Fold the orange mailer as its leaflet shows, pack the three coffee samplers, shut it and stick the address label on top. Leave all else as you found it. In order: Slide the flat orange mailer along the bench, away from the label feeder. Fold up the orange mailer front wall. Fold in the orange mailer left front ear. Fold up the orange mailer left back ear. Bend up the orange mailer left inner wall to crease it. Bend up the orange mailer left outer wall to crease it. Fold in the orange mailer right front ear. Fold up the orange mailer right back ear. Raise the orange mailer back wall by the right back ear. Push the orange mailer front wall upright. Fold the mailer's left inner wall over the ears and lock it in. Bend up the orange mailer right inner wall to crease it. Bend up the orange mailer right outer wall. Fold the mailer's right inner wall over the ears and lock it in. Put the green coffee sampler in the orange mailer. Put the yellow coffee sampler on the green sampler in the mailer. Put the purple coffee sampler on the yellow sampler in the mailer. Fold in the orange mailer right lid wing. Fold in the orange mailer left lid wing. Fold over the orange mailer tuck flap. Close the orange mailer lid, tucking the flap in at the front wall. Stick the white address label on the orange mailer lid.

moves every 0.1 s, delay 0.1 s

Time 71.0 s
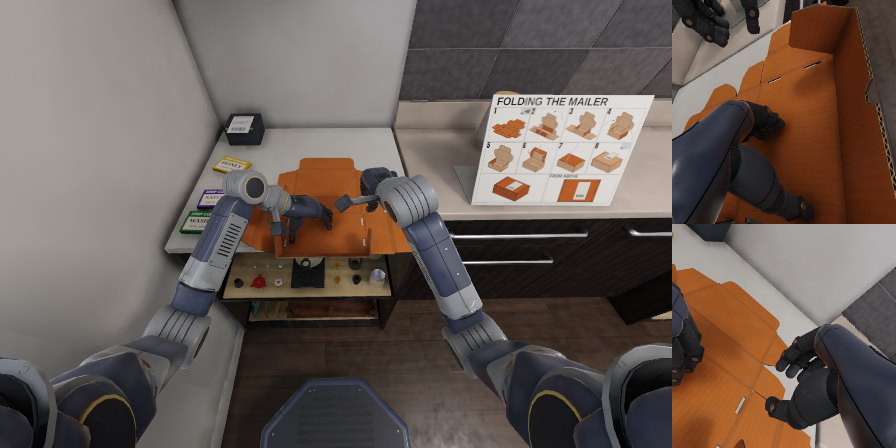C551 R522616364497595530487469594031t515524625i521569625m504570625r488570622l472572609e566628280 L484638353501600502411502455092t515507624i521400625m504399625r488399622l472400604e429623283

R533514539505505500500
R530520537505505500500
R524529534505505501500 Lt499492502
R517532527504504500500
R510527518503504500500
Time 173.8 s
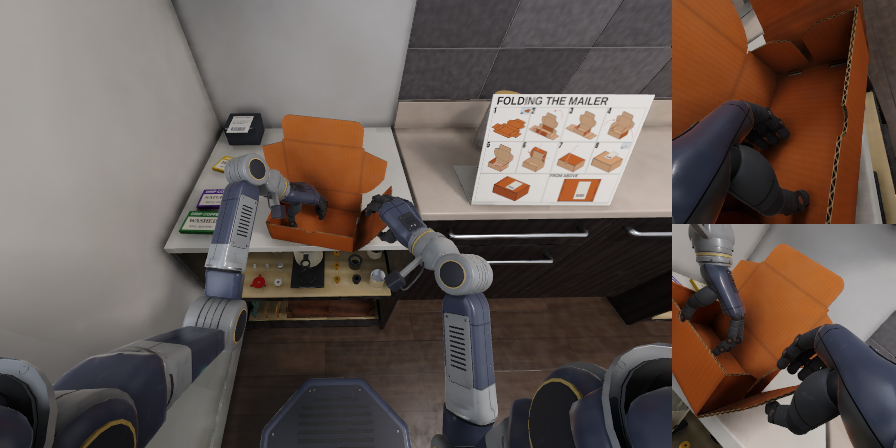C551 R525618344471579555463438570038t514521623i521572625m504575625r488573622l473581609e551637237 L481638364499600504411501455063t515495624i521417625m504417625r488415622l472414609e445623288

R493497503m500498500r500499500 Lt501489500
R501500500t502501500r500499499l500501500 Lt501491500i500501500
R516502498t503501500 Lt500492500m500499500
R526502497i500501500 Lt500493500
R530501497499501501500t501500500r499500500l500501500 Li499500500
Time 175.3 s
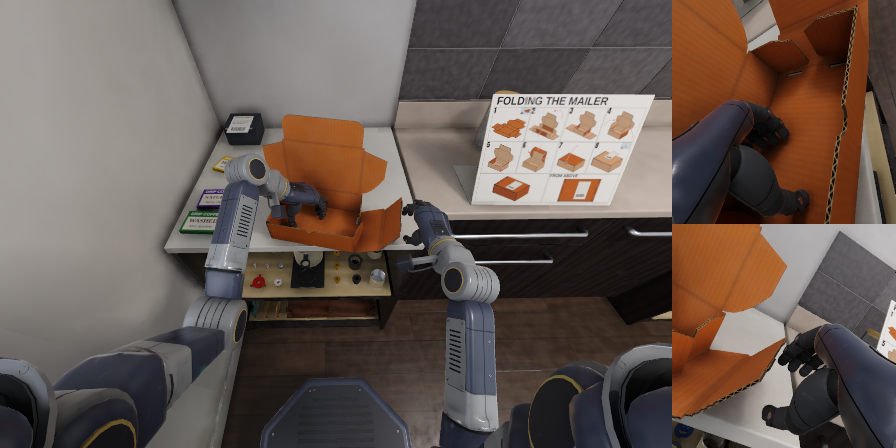C551 R546628351483581556507444583050t515514625i521579626m504579626r487580621l473582609e548636232 L481638364499600504411501455063t515495624i522417625m504417625r488415622l472414609e445623288

R500505504 Lt500492500m500499500
R499503502 Lt500493501i499500501
hold
Lt500494501
R498501501 Lt500491500i500501500
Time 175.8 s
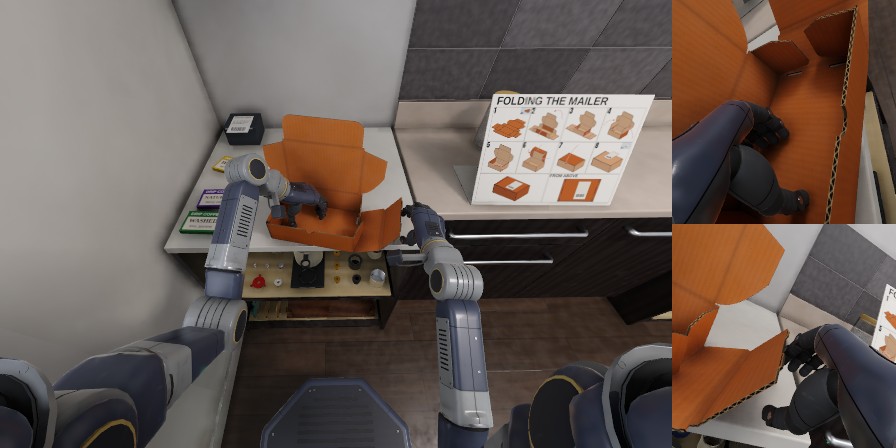C551 R546631352485581556515446583050t515514625i521579626m504579626r487580621l473582609e548636232 L481638364499600504411501455063t515495624i521417625m504416625r488415622l472414609e445623288

R490504504502501500500 Lt501488500i500502500m500502500
R481505506503502499500 Lt501486500i500503500
R476502506502501499500
R474498506501499500500 Lt500488500i499503500
R473495507501494499500 Lt500490500i499502500m500499500
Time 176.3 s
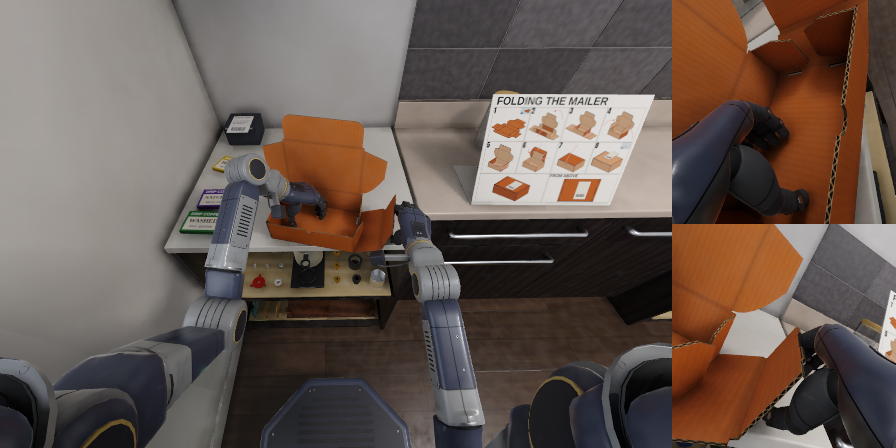C551 R538632354487580559515443581050t515514625i521579626m504579626r487580621l473582609e549636232 L481638364499600504411501455062t515494624i522416625m504418625r488415622l472414609e445623288

R473493507502489497500 Lt500492500i499501500
R477492506501485496500i502500500 Lt500493500
R483492506500483497500 Lm500499500
R486493505500483497500 Lt501493501i500500501
R488495504500483497500i501497500 Lt501494501
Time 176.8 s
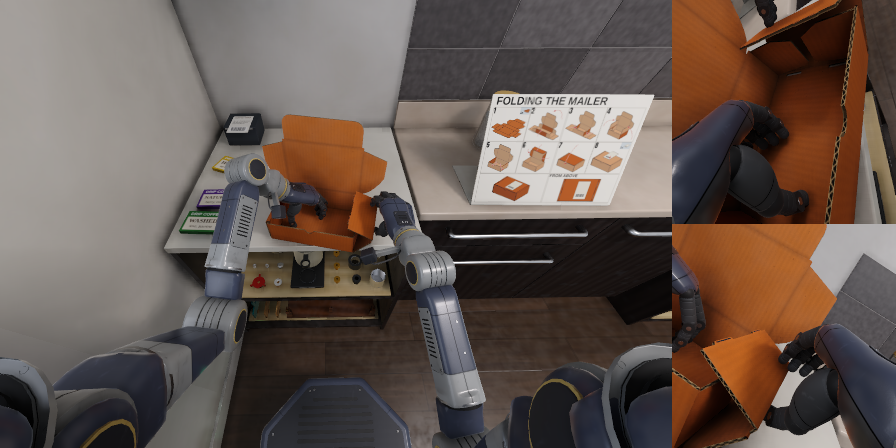C551 R526626357477579557494440580051t515514625i521581626m504579626r487580621l473582609e553637239 L481638364499600504411501455063t515495624i521417625m504417625r488415622l472414609e445623288

R488495504500483497500i501497499
R488495504501483497500i500496499 Lt500492500
R488496504502483497500i500497499e515498519 Lt500489500i500501500m500501500
R488497503502483497500 Lt500488500i500502500
R489499502501483497500t501502499
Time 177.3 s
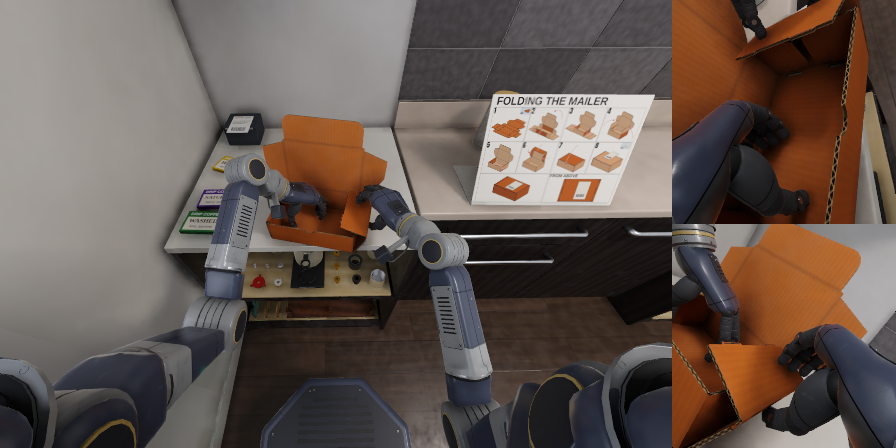C551 R519623358465579550465440572051t514513625i521579625m504579626r487580621l473582609e559637249 L481638364499600504411501455063t515495624i521417625m504417625r488415622l472414609e445623288

R489499502502483498500 Lt500490500i499502500
R491500501502483498500i500499501 Lt500491500i499501500
R492500501502483498500t501502500i500500501 Lt500492500m500499500
R494500500502484498500 Lt500493500
R496500500502485499500 Li500500501
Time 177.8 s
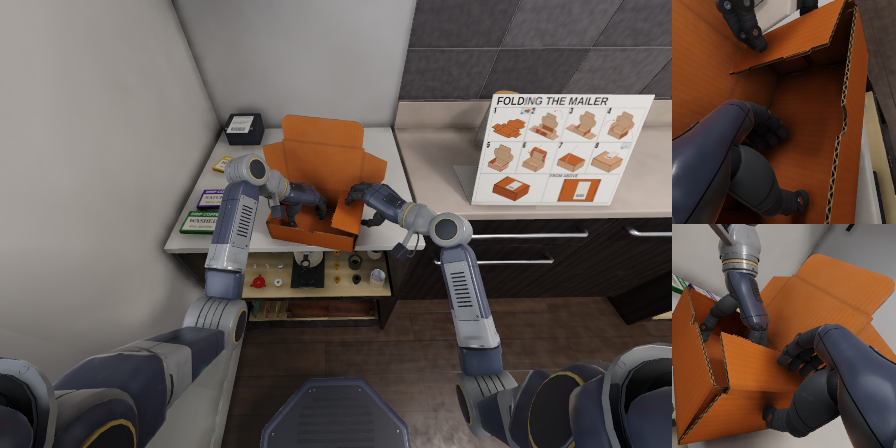C551 R514623358454579540442439554050t515514624i521579625m504579626r487580621l473582609e567635259 L481638364499600504411501455063t515495624i521417625m504417625r488415622l472414609e445623288

R497500500501491500500 Lt500494501
hold
Ri499500500
R499501501500500500500t501502500 Lt500492500
Lt500489500i499501500m500501500
Lt500487500i499502500
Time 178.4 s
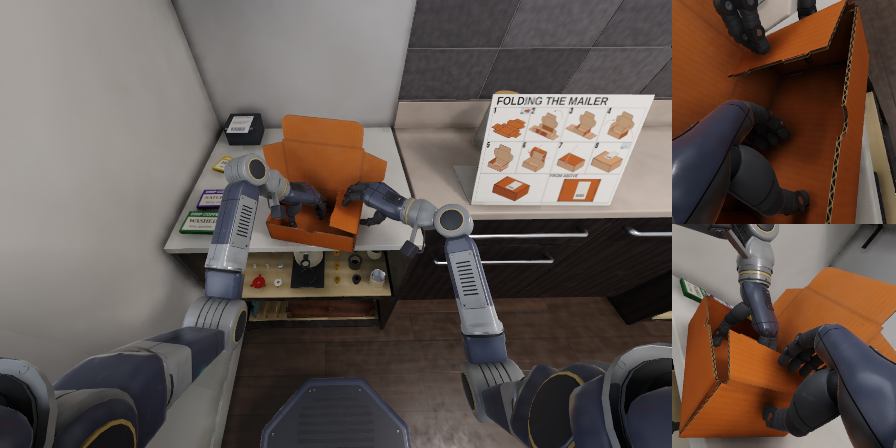C551 R513622357450579536436438546050t515514624i521579626m504579626r487580621l473582609e570633263 L481638364500600504411501455063t515495624i522417625m504417625r488415622l472414609e445623288

R500501501500500499500 Lt500488500
R498501502499502496500t502501501 Lt500490500i500502500
R496502503497503492500 Lt500491500i500501500
R495502503496503491500i501500500 Lt500492500m500499500
R495503503497503491500t501501500m500500499 Lt500493500i499500500
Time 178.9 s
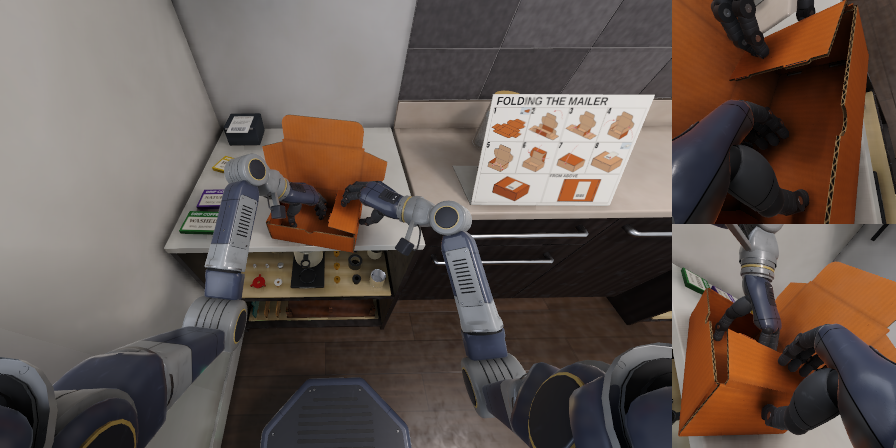C551 R512623358457583535433445549050t516515625i521579626m504579626r487580621l473582609e571633265 L481638364499600504411501455063t515495624i521417625m504417625r488415622l472414609e445623288

R495504502497503491500
R496505501497503491500 Lt500494501
R496506501497503491500t501501500
R496506501496502491500 Li500499501
R496507502495502488500i499500500m500500501
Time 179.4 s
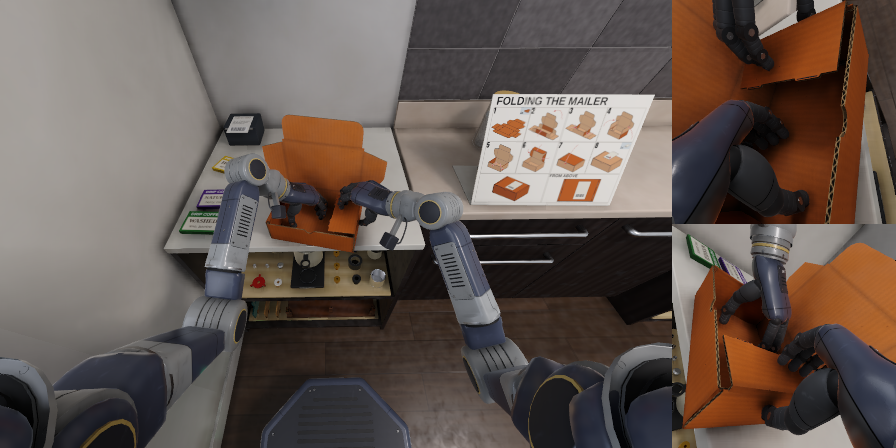C551 R511625358474591532428460556050t515514625i521579625m504580624r487580621l473582609e572631271 L481638364499600504411501455064t515495624i521417625m504417625r488415622l472414609e445623288

R495509502493503486500t500501499 Lt501491500i500500501
R495510502492504486500 Lt500489500i500501500m500501500
R496510502492503486500m501499500 Lt500487500i500502500
R497509502493502487500t501502500m501498500 Lt500488500
R498508503493501488500 Lt500490500i499502500
